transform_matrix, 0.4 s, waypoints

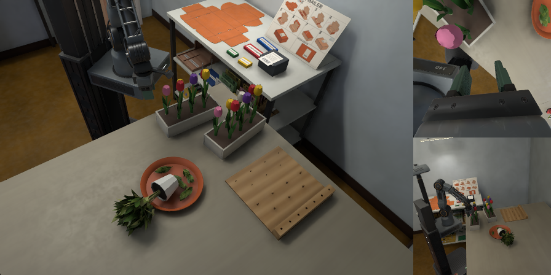R 272 -179 234, 10 3 -99, 41 -91 1, 48. Base. Camera 787 -965 1058, -20 61 -77, 93 36 5
matrix: 0.907 0.408 0.101 0.272 0.407 -0.913 0.034 -0.179 0.106 0.011 -0.994 0.234; gripper: 0.048
base: 0.000 0.000 0.000

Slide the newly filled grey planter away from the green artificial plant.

matrix: 0.988 0.153 0.017 0.300 0.153 -0.988 0.003 -0.128 0.018 -0.001 -1.000 0.260
